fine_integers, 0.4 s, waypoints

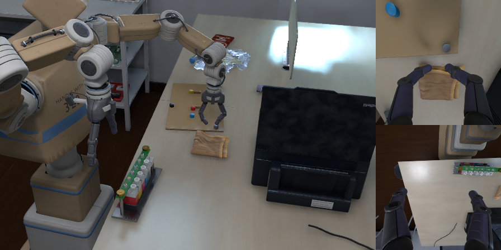R 280 -247 385, 0 0 -100, 0 100 0, 126, tips 0 -74 146, 0 74 147. L 441 440 61, 0 -1 -100, 99 17 -1, 27, tips 0 22 146, 0 -21 147. Base. Camera 722 -1155 1094, -19 82 -55, 97 25 2
28035,-24700,38545,14,-31398,-14,12610,0,-7442,14610,0,7368,14672,44086,43988,6124,20229,24021,-128,2662,0,2192,14590,0,-2130,14701,0,0,0

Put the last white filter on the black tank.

28054,-24681,38548,11,-31392,-8,12610,0,-7436,14613,0,7360,14675,46459,49405,4802,16440,26806,-58,2651,0,2187,14653,0,-2119,14706,0,1,0
